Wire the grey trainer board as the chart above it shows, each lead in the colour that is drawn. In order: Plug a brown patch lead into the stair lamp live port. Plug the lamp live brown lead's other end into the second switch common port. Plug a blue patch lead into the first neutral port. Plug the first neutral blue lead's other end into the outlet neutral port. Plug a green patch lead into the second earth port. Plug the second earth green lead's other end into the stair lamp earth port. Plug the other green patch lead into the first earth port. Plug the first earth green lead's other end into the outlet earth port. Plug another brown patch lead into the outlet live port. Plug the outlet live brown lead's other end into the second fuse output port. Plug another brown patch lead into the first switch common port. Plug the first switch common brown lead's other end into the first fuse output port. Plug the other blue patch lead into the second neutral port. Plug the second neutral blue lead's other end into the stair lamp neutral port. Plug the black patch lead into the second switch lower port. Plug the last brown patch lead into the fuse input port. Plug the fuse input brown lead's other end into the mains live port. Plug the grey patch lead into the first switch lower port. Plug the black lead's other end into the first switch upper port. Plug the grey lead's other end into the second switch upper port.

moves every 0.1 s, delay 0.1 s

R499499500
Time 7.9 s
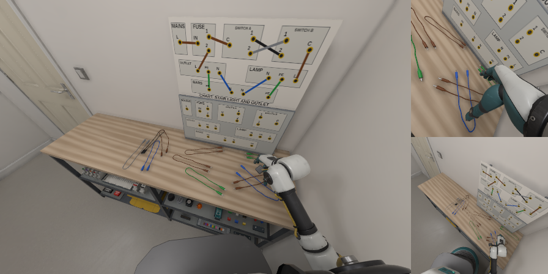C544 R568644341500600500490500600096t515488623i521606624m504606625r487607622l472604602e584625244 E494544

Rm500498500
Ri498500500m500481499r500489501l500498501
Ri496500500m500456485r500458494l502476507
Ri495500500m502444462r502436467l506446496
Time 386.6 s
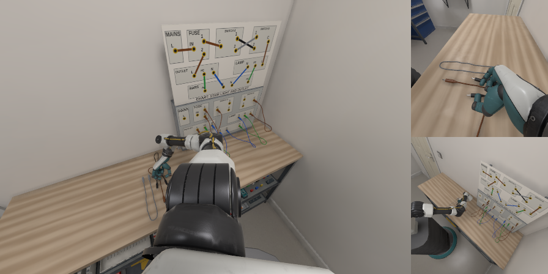C542 R442677355523584450405507469011t517528607i517566608m506543574r490540566l479539560e507596345 E416543

R501512498
hold
hold
hold
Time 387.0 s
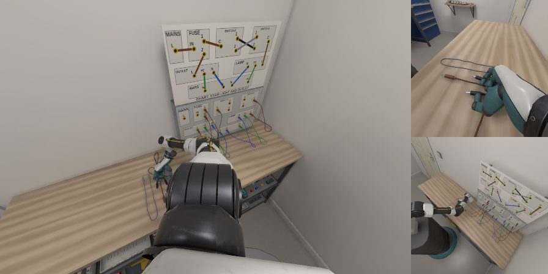C542 R442681355519584450406500465011t517528607i517566608m506543574r490540566l479539560e504600342 E416543

hold
hold
hold
R501497498
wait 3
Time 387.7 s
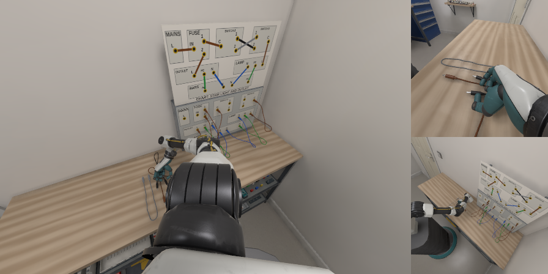C542 R443680355519584450406500465011t517528607i517566608m506543574r490540566l479539560e504600343 E416543

R500504500500499501500
R501510501
R501512500
R501509499
R503505500
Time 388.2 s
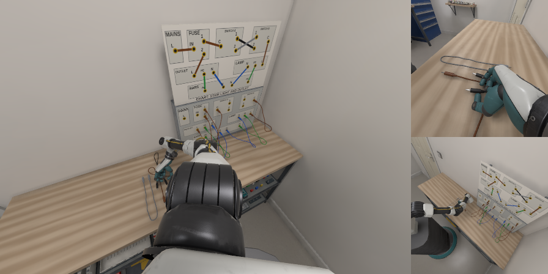C542 R443684356519584450407499464011t517528607i517566608m506543574r490540566l479539560e501602341 E416543

R504502500
R504501500
R502502500t500505500i501495500
R502503499
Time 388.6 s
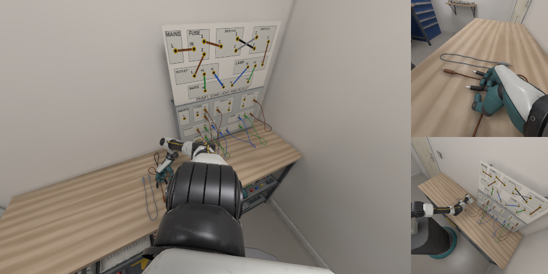C542 R444686357519585450407499464011t517528607i517566608m506543574r490540566l479539560e499603340 E416543

R502503499i501495500
R502503499i500495500
Rt500501500i500495500
Rt500502500i501495500
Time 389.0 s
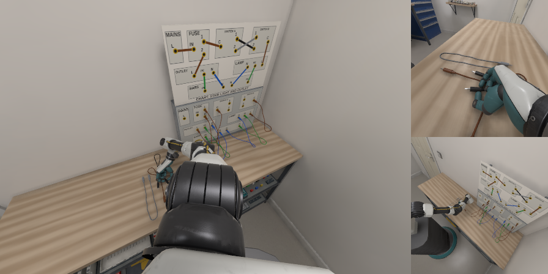C542 R443686357518585451407499463004t518533607i518561608m506543574r490540566l479539560e498604341 E416543

Rt500503500i501494500
Rt499499500i500498499
Rt500507496i501492495m500500498r500500499l500500499
R502499499t501515491i503485490m500500497r500500497l500500497
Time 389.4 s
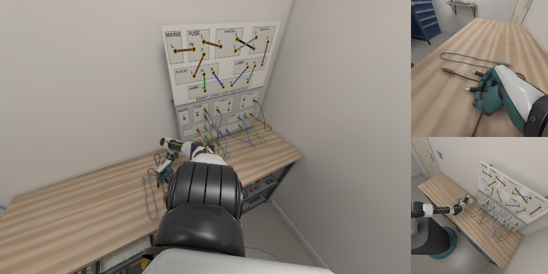C542 R443686357518585451407499463002t518534607i519557609m506543574r490540566l479539560e498604341 E416543

R502494499t502520488i504481487
R503487499i504483489m500500497r500500497
R502482498m500500497r500500497l501501497
R500484497t501515492i503486492m500500497
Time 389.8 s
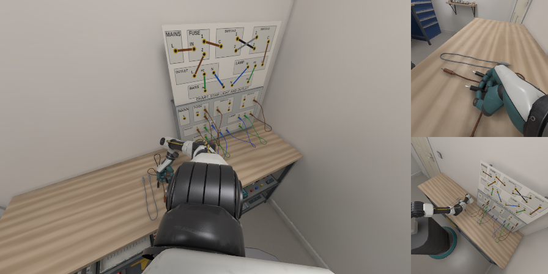C542 R444685357519585451407499463000t518535606i519555607m506543571r490540563l479539557e501603341 E416543

Rt500510495i502490495m500500497r500500497
Rt500508496i502492496m500500497r500501497l500500498
Rm500500497l500500498
R500498499m500500497r500501497l500500498
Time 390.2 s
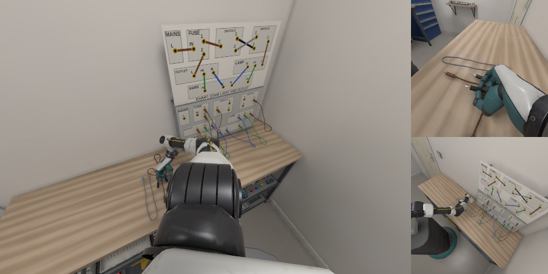C542 R444681356519585450407500464000t518535606i519556608m506543567r490540560l479540554e503600343 E416543

hold
Rm500501498r500501498l500501499
R499489498499499500500
R498477498498498499500
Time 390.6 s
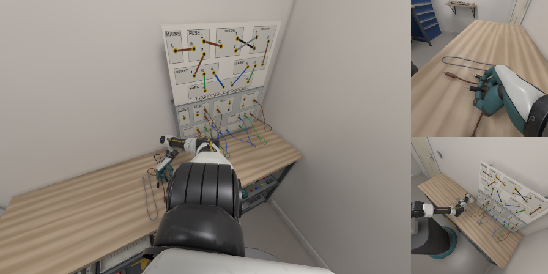C542 R444681356519584450407500464000t518535607i520556608m506543564r490541557l479540552e503600342 E416543

R495461496497496498500t501509495m500501499r499502499l500501499
R494449494495493497500
R492440492493491496500i500491495
R493436491493490495500t501511494i500489494
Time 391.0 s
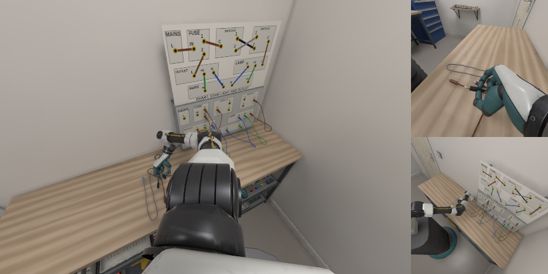C542 R443669355523582448409500459000t518535607i520556608m506545563r490543556l478542551e506593347 E416543

R494435490493490495500t502513492i502488492
R495435489493490495500t502515491i502486491
R495436489494491495500t502517489i501485489
R494435489494491495500t502518489i504483489
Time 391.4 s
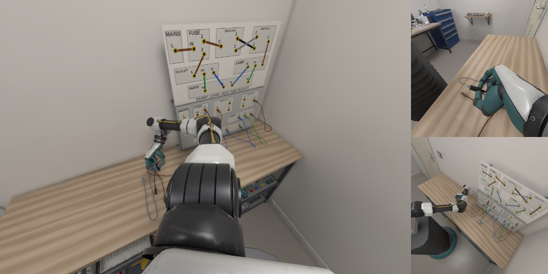C542 R441646352535576445415501448000t519535606i519555608m506545563r490543556l478542551e505581352 E416543

R495435488495492495500i504483488
R495436485494492496500
R496437482494492496500
R496438479494493497500t502517490i504484489
